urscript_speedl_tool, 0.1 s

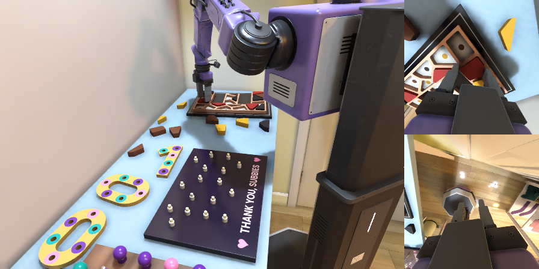R 558 331 1091, 0 100 0, 99 0 16, 33. L -14 421 1118, 0 100 0, -50 0 86, 60. Base. Camera 473, -3 49 87, 100 6 0

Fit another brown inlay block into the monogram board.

speedl(in_tool([0.000, 0.000, 0.000, 0.00, 0.00, 0.00]), a=5) # right
rq_move(166) # right
speedl(in_tool([0.182, -0.073, -0.049, -0.01, 0.00, 0.09]), a=5) # left
rq_move(93) # left
set_base([0.000, 0.000, 0.00])
